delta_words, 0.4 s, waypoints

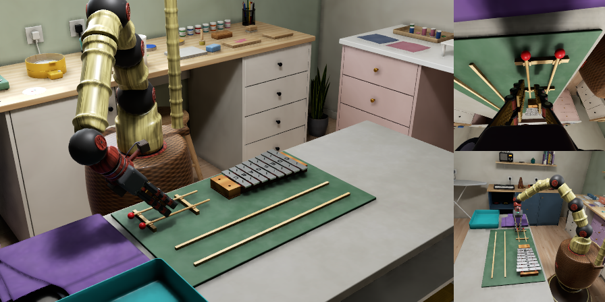R -170 728 1200, 52 77 38, -59 0 81, 22. Base. Camera 789, -1 44 90, 100 1 0

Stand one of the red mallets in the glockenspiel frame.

R right 9 down 21 away 4 ccw 1 B500500500
